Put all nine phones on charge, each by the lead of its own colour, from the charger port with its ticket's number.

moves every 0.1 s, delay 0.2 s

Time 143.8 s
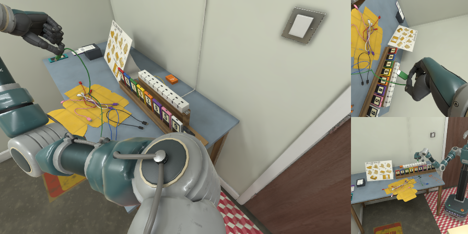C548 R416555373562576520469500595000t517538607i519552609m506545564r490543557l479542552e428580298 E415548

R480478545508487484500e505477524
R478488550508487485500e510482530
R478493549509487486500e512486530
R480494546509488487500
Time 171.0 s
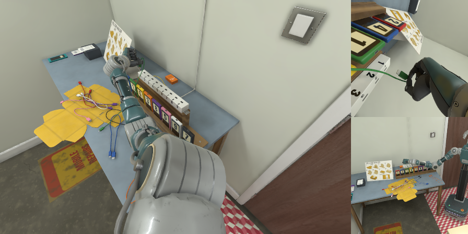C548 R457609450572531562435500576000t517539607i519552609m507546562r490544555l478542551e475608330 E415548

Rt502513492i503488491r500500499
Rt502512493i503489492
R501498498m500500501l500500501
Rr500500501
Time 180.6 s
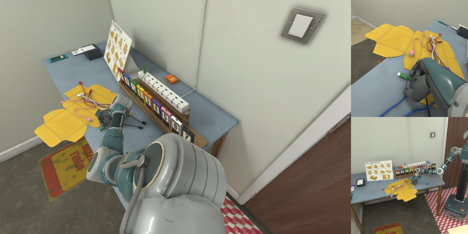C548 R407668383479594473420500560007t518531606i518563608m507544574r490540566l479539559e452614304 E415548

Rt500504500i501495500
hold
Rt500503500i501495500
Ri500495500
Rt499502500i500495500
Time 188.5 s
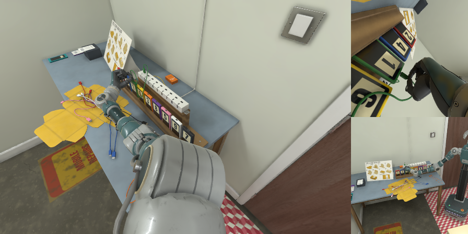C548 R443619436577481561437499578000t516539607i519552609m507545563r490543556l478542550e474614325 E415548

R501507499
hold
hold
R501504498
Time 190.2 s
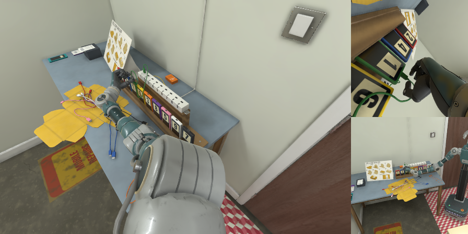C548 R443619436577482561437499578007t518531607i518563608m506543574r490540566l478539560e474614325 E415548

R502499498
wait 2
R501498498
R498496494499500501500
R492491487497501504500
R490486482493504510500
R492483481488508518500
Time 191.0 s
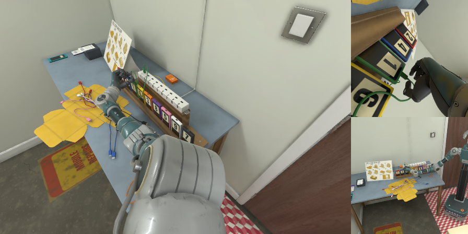C548 R442619435577483562438500578007t518531607i518563608m506543574r490540566l478539560e474615323 E415548

R498482481484511525500e464490485
R502483481482514529500
R507484479483517531500
R510485478486519532500
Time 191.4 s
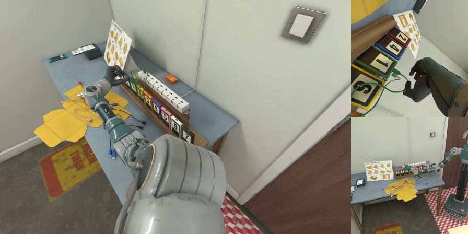C548 R440614427584517552448499585007t518531607i518563608m506543574r490540566l478539560e461613316 E415548

R513486477489521532500
R514488475491522531500
R515490472494524530500
R517492468497526528500
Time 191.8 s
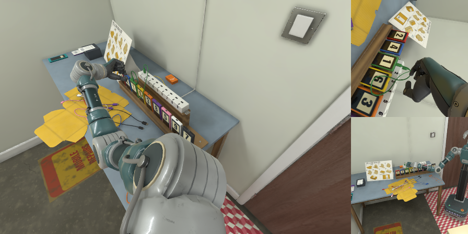C548 R444611417575562521474499596007t518531607i518563608m506543574r490540566l478539560e450604314 E415548

R518494466500527526500
R519496464502528524500
R519499461504529521500
R520502459506531518500
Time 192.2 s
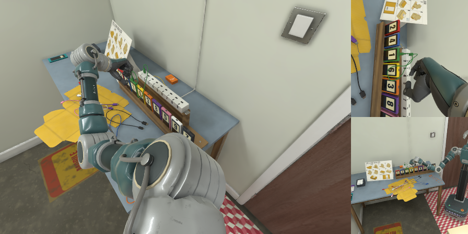C548 R449609403547588496510499599007t518531607i518563608m506543574r490540566l478539560e444602308 E415548

R521507458507532516500
R521511457508532513500
R520516456508531510500
R520520455508531508500
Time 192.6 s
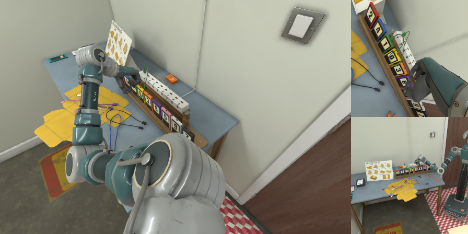C548 R456612387517598489552500585007t518531607i518563608m506543574r490540566l478539560e441606296 E415548

R520524455507531506500
R520527454507530504500
R520530454506529502500e519525466
R519532454505528501500e533534472
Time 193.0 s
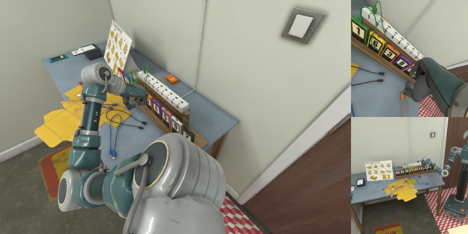C548 R463621369501600496584501555007t518531607i518563608m506543574r490540566l478539560e442612280 E415548

R519535456504528501500e541535477
R518536458504529500500e541530478
R517536461503529500500e530519478
R516535465502529499500e513506477
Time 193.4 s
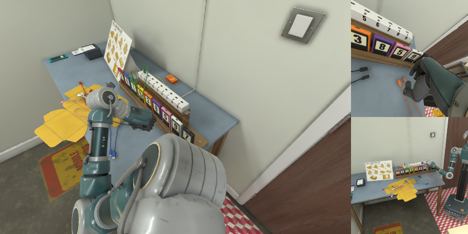C548 R471634351499600503598501517007t518531607i518563608m506543574r490540566l478539560e457625269 E415548

R514533471501528499500e500498481
R512530478500525499500e494495489
R510527486500519500500e498498496
R508525494500511500500e506503500
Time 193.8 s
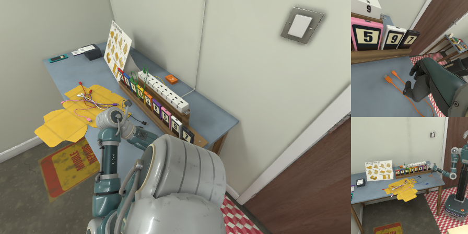C548 R477649338502600507597500476007t518531607i518563608m506543574r490540566l478539560e459626261 E415548

R506519498500505500500e509506501
R503508499
hold
R501499499
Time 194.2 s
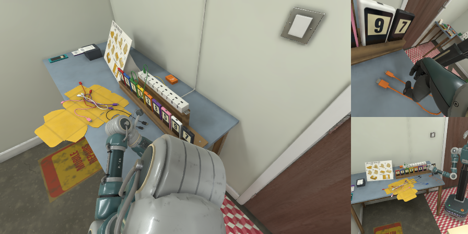C548 R479658336503600506593500462007t518531607i518563608m506543574r490540566l478539560e462627260 E415548

hold
hold
hold
R501500500
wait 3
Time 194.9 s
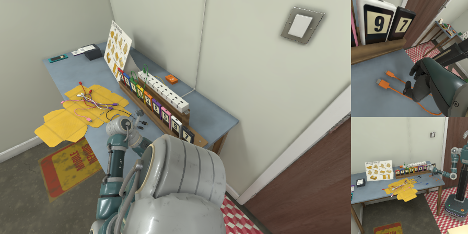C548 R480658336503600506593500463007t518531607i518563608m506543574r490540566l478539560e462627260 E415548

R502505505
R504511510500501500500e508506512
R505516512e513509514
R505517510e515509512
R503515505e512507507
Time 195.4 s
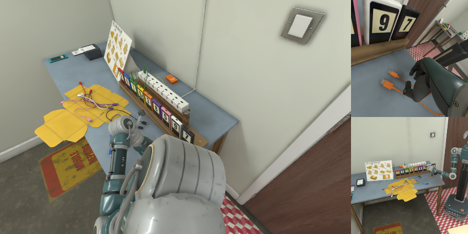C548 R481662339503600506592500462007t518531607i518563608m506543574r490540566l478539560e465629264 E415548

R502512501e510505503
R500507499
R501503500
R502500504
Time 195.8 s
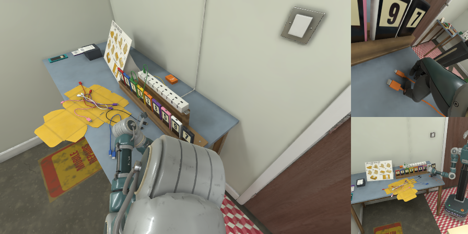C548 R481667341503600506592499462007t518531607i518563608m506543574r490540566l478539560e468631266 E415548

R504500507
R504501506
R502502502e505503504
hold
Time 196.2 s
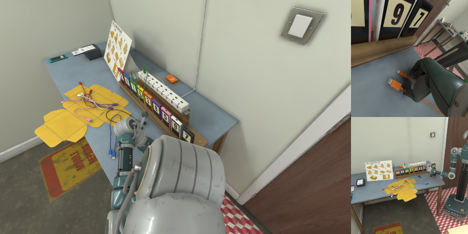C548 R482668343503600506592500462007t517531606i518563608m506543574r490540566l478539560e469631268 E415548

hold
hold
Rt500505500i500496500
hold
Ri500496500
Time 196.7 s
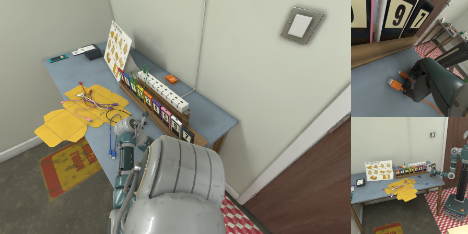C548 R482668344503600506592500462007t517531606i518563607m506543574r490540566l478539560e470632268 E415548

Ri500496500
Ri500496501
Rt500501501i500496501
Rt500502501i500496501
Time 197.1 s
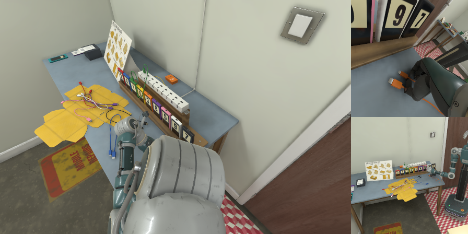C548 R482668344503600506592500462000t517536606i518558607m506543574r490540566l478539560e470632268 E415548

Rt500503500i500495500
Rt500503500
Rt500499500i500499500
Rt501502498i501496498m500500499r500500499l501500499
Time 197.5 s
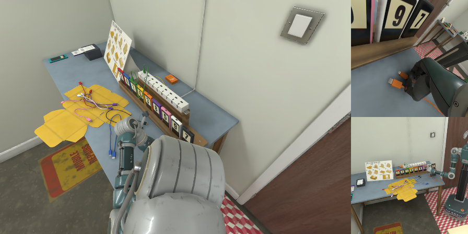C548 R482668344503600506592500462000t517538606i519554608m506543574r490540566l478539560e470632268 E415548

Rt501503498m500500497r500500497l501501498
Rl501500497
Rm500500497r500500497
Rm500500497r500501498l500500498
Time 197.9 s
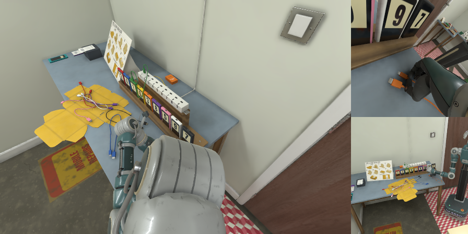C548 R482668344503600506592500462000t518538606i519553607m506543573r490540565l479539559e470632268 E415548

Rr500501498
Rl500501499
hold
Rm500500501
Rr500500501l500500501
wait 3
R500490499m500500501e491496500
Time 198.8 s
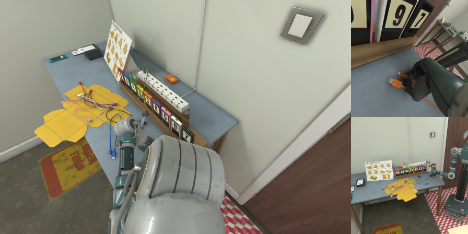C548 R482668344503600506592500462000t518538606i519553607m506543570r490541562l478540556e470632268 E415548

R500478499e483492501
R500465499499497501500e476488501
R500457499498493501500i500496498e475486502
R500451499496485501500e480488503
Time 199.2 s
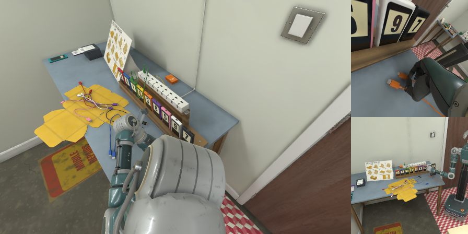C548 R482660343502600506593500463000t518538606i519553607m506543570r490541562l478540556e464629268 E415548

R499448500494477501500e486492505
R499447500493473501500e489493507
R499447501493472500500e489493511
R499447501492471499500e489492514
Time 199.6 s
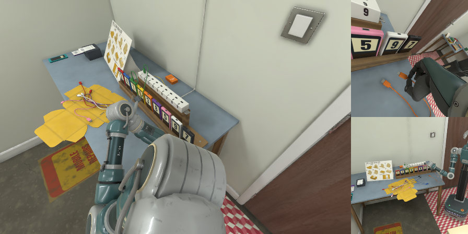C548 R481639343499600498600500491000t518537606i519552607m507543570r490541562l478540556e457625270 E415548

R498447500492471498500e488491518
R497447500492471498500
R497448500493471497500e478481518
R497447500493472497500e465468511
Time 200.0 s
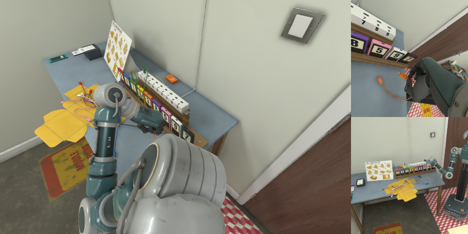C548 R480617343504599488595500532000t518537606i519552607m507543570r490541562l478540556e452621276 E415548

R496447499493472496500e461460507
R495447499494471495500e468462509
R496447499495471494500
R496447499495472494500
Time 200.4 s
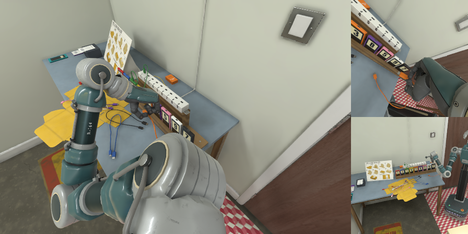C548 R479595343515597482574500567000t518537606i519552607m507543570r490541562l478540556e438606280 E415548

R495448499495472493500
R494448498496471493500
R493447498497471492500
R492447497498472492500e486461509
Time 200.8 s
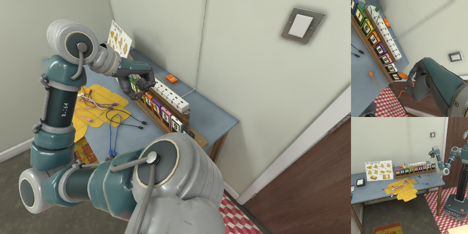C548 R477573343531594486542500591000t518537606i519552607m507543570r490541562l478540556e428590284 E415548

R491448497498472492500e488461508
R488450497499472492500e489459501
R481454497500472492500
R468467496501472492500
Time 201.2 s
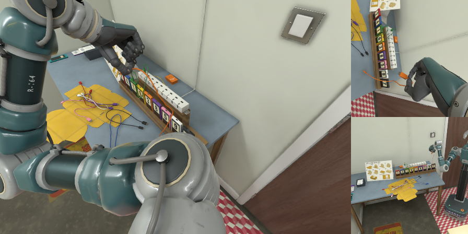C548 R473551343545589499502500600000t518538606i519552607m507543570r490541562l478540556e422573286 E415548

R457480497501472493500t500504498i501496498e496495481
R453489497502473493500t500504498e500507488
R456493498502475494500t500505498i501496498m500500499e501512495
R462494498502478496500i501496498r500500499e501510498
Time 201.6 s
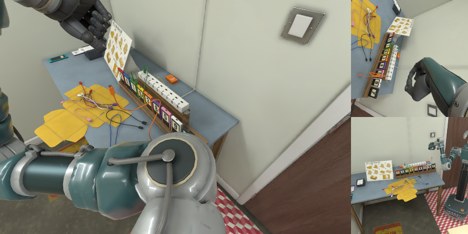C548 R457541343551584520463500593000t518539605i520550606m507543570r490541562l478540556e421568279 E415548

R469495498502482497500t501506497i501495497l501500499e502506502
R475495498502486497500t501507497i501494497e502507504
R483497498502490498500i500494497m500500499l500500499e502505504
R493499499t500504498i498496498m500500497r500500497l500500498e501503502
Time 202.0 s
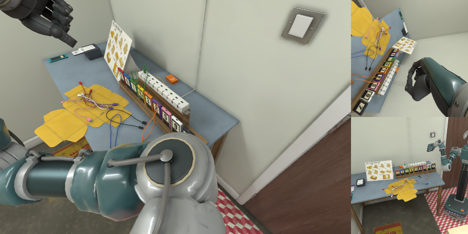C548 R443538343548580536439500580000t518540605i522550606m507543570r490541562l479540556e421571279 E415548

Rt500501500i496501501m500500497e500501499
Rm500501498r500501498l500501498
Rr500501500l500501500
Rt500501499m500500501l500500501
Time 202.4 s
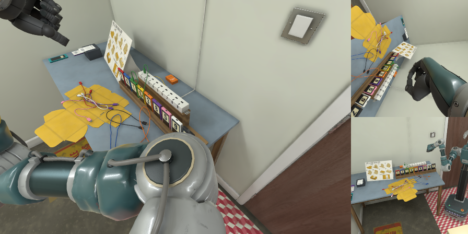C548 R441538343547579539436500577000t517539606i520551608m507544567r490541559l478540554e421572279 E415548

Rr500500501
Ri501499499
Rm500500501
hold
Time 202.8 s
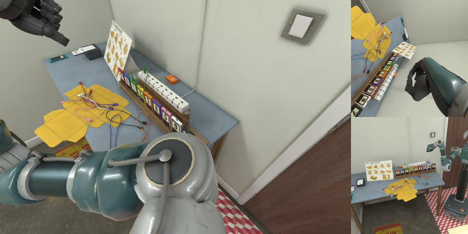C548 R441538343547579539436500577000t517539606i520551608m507544567r490541560l478540554e421572279 E415548

R500495497
R497485494500502500500
R496484491499508501500t501502499i500498499
R502500492498518503500
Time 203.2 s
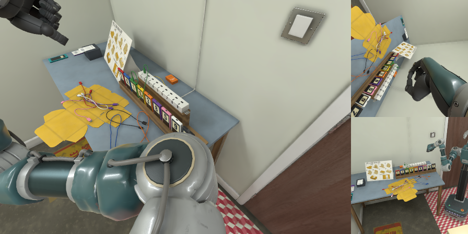C548 R440536343548579539437500578000t517539606i520551607m507544568r490541560l478540555e421569279 E415548

R510522495498524504500i500499499r500500501
R518542498498524504500t500498500i499503500m500500502r500500502l501500502e509539499
R523554498499521504500t500493502i499509501m500500505r499501503l500500502
R525559496499518503500t500492502i499511501m500500506r499500504
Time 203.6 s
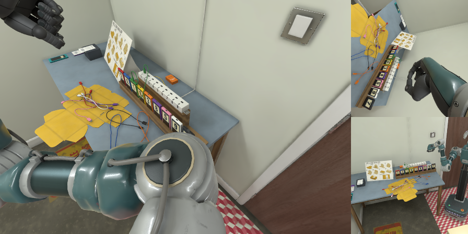C548 R443543340553582521462500592000t517539606i520552607m507544569r490541561l478540555e423576280 E415548

R526559496499515503500t500494500i498509500r500500502l500500502
R525559497499514503500r500500502e529556497
R525559497500513502500r500500501e536557500
R525560497500512502500r500499501l500500501e543556499
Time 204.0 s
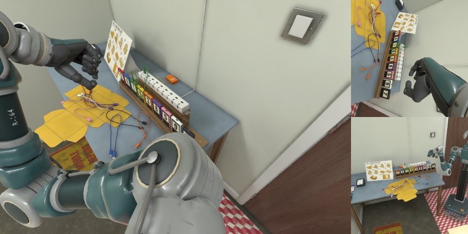C548 R452565339552585509482500598006t517531607i518562608m507544574r490541564l478540557e429593278 E415548

R525560496500513503500r500499501e549553498
R525559496500514503500l500499501e552548495
R525557496500516503500e550539488
R523555497500518503500l501499501e545530483
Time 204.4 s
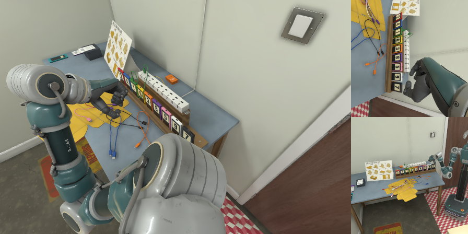C548 R463593338550587498504500600007t517531606i518563607m507544574r490540566l478540559e452621277 E415548

R520549497500519504500e536521483
R517539498501521504500
R514529499502521504500
R510520499502518503500
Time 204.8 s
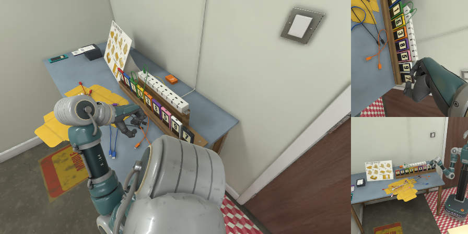C548 R471614337543589486531500595007t517531606i518563607m507544574r490540566l479539560e467631270 E415548

R506513499501513503500
R503506499
hold
R501499499501500500500
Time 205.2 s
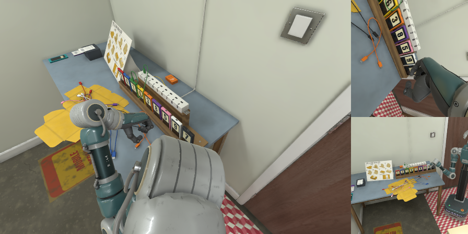C548 R474621337537591479549501587007t517531606i518563607m507544574r490540566l479539560e468631268 E415548

hold
hold
hold
R501489498e489495503
R501477498501500501500e480490507
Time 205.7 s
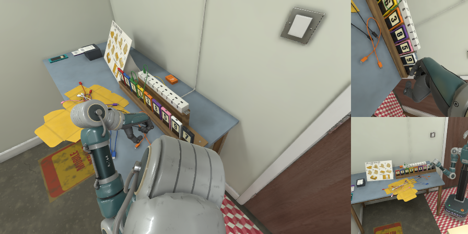C548 R474621337537591480549500587007t517531606i518563607m507544574r490540566l479539560e468631268 E415548

R501467499502500504500e474486512
R502463499504500506500e472483516
R503462498504500507500e471481517
R503465498504500507500e473480517
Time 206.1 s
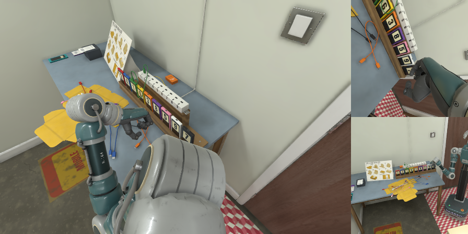C548 R474611337533592481549500587007t517531606i518563607m507544574r490540566l479539560e458626272 E415548

R502471498504500506500e478481515
R502477498503500505500
R502486498
hold
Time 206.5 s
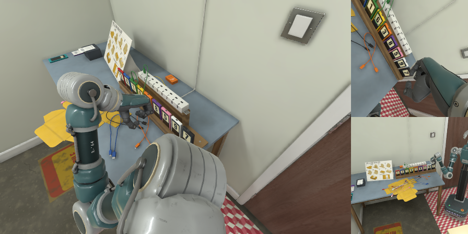C548 R474598336524596487549500587007t517531606i518563607m507544574r490540566l479539560e448618277 E415548

hold
hold
B496501500
B485504500
B469507500
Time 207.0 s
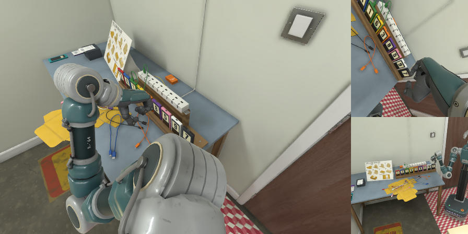C548 R474595336523597487549500587007t517531606i518563607m507544574r490540566l479539560e448617278 E415548

B455511499
B446513499
R502499499 B444513499
B450511500
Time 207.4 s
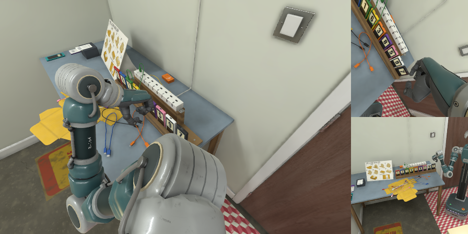C548 R476595336523596487549500587007t517531606i518563607m507544574r490540566l479539560e452617277 E415548

R497501501500500500500 B462509500
B477506500
hold
R497500499
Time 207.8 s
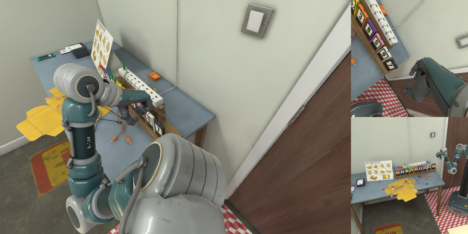C548 R473595337522597487549500587007t517531606i518563607m507544574r490540566l479539560e447617278 E415548

hold
hold
hold
hold
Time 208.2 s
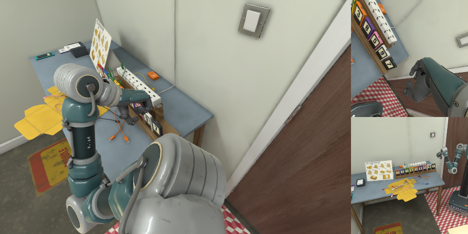C548 R474596337523597487549500587007t517531606i518563607m507544574r490540566l479539560e448617278 E415548

hold
hold
hold
E505499
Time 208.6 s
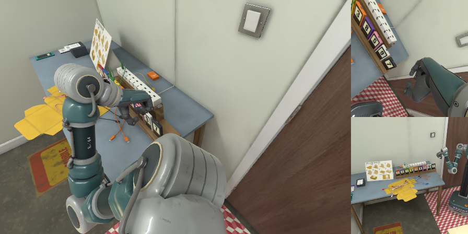C548 R474596336522597487549500587007t517531606i518563607m507544574r490540566l479539560e447617278 E415548

E525499
E553498
E575497
E577497
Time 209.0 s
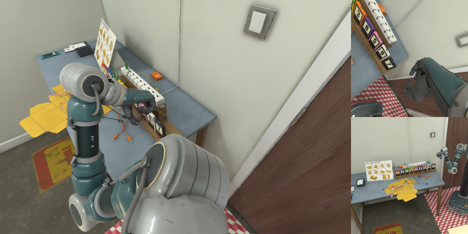C548 R483596338521597485556500583007t517531606i518563607m507544574r490540566l479539560e451617283 E420548

E556498
hold
hold
hold
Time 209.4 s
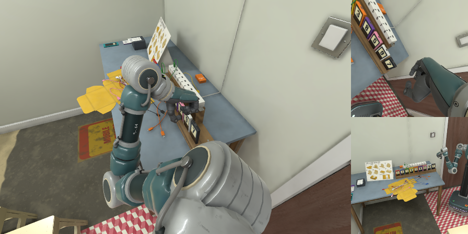C547 R511596340517597480575500566007t517531606i518563607m507544574r490540566l479539560e466618294 E435547

hold
hold
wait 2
B494494500
B484483500
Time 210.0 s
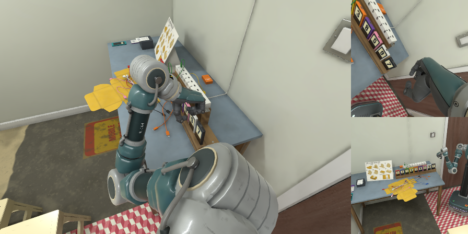C547 R513596340517597480576500565007t517531606i518563607m507544574r490540566l479539560e467618295 E436547

B473472500
B469468499
B472472499
B483483500
